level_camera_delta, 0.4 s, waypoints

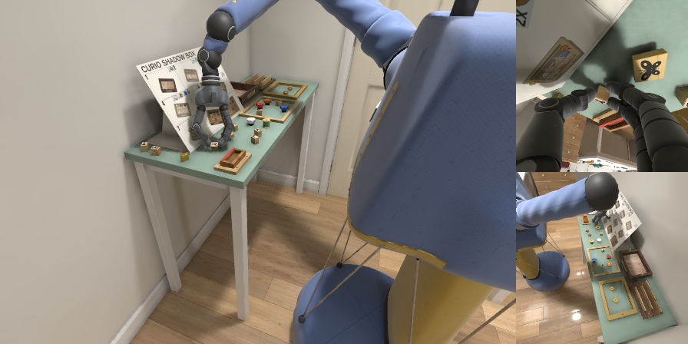R -143 427 817, 4 92 -40, 96 8 27, 16, tips 0 -22 177, 15 16 177, -15 19 179. Base. Camera 1258, 0 56 83, 100 -1 0

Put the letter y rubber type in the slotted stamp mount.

R500500500500500500509t500496500i500506500m500505500 B501500500
